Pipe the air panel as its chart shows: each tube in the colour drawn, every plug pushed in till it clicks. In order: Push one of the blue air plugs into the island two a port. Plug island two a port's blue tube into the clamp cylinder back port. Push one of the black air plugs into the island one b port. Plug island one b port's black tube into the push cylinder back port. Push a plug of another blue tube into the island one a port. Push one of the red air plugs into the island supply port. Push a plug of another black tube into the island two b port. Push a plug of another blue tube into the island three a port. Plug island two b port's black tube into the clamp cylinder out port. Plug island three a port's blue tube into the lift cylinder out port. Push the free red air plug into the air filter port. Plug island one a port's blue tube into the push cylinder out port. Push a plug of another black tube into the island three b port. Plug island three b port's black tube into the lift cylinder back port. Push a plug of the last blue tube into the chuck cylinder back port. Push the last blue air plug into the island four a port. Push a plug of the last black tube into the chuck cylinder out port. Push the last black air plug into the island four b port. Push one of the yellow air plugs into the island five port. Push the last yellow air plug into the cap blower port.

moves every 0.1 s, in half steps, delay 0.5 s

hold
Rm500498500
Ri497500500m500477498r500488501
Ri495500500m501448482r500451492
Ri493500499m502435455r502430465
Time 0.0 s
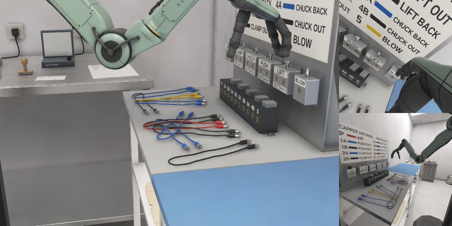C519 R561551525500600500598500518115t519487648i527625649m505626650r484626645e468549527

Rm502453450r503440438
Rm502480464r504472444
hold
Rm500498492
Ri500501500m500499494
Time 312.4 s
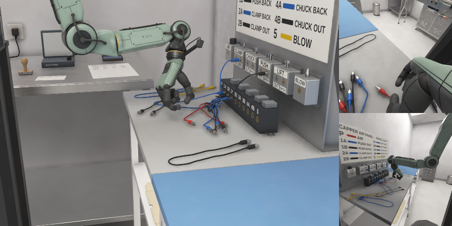C519 R515608581540591490427526437010t522535629i523577631m508552589r487548580e432548578

R517532486493500516500
R508528491496500511500
R502522496
R500514500
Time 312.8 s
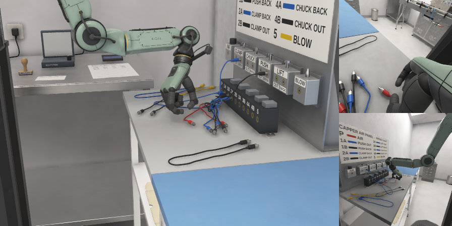C519 R518612578529595486424514436010t522535629i523577631m508552589r487548580e442545580

hold
R498500501
hold
R500500500
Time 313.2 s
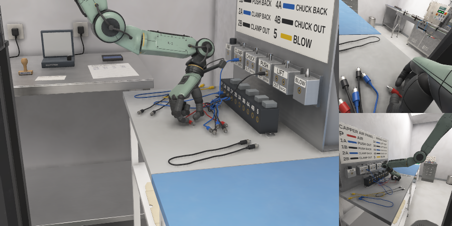C519 R521620574516597481423500437010t522535629i523577631m508552589r487548580e455539583

hold
R500502500t500499500
Rt500502500i500496500
R500502500t500504500i500495500
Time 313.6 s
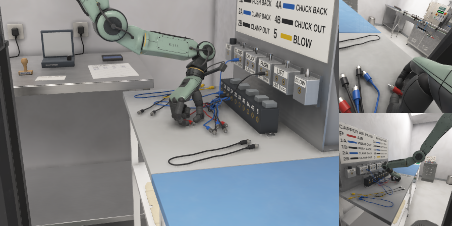C519 R521622574516597481423500437010t522535629i523577631m508552589r487548580e456539584

Ri501495500
Ri501495500
Rt500502500i501495500
R500504500i500495500
Rt500502500i500498500
R500502500t500499500i500499499r500500499
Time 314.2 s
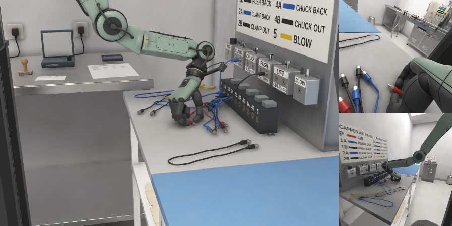C519 R521622574516597481423500437007t522537628i524574631m508552589r487548580e456539584

Rt501502499i501497498m500500497r500500497
Rt501504498i501495497m500500496r500500496
hold
Rt500506499i501494498m500500496r500500497
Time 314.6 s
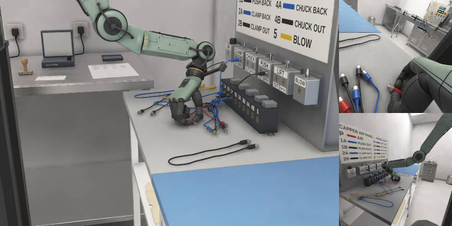C519 R521622574516597481423500437002t522540628i525569631m508552589r487548580e456539584

Rm500500496r500500497
Rt500505499i500495499m500500496r500500497
R500500500i501494497m500500496r500501497
R498490501500498497500t501511495i502489494m500500496r500501497
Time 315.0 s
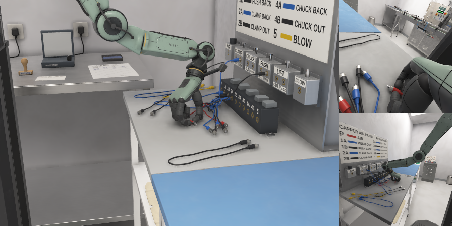C519 R521622574516597481423500437001t523540627i525568630m508552587r487548577e456539584

R497474503502496490500t503519490i504482488m500501497r500501497
R493458513504492486500t502516492i503485491m500501497r500501497
R489448527503484485500t502513494i502487493
R486442540500476484500t503516492i503484491m500501498r500501498
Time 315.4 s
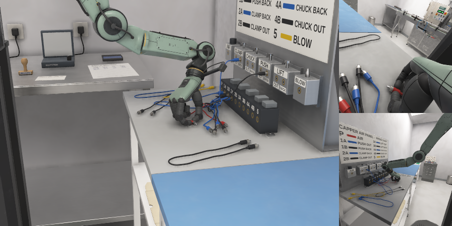C519 R521622574516597481423500437000t522541628i525567630m508552582r487548573e456539584

R483440552502470483500t504519491i504482489r500502498
R483440562501464482500t504522488i505480486
R487440570499460483500i504480486
R493440577499458486500
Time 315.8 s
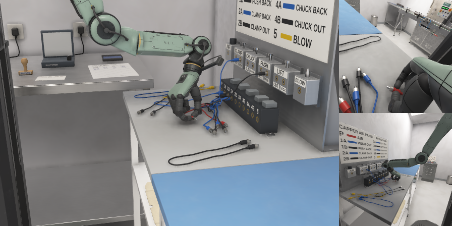C519 R521617576522596484425506434000t522542627i525566630m508553578r487550570e449542582

R497442582498456488500
R502446586497456493500
R507450585495458497500
R514454584493462501500
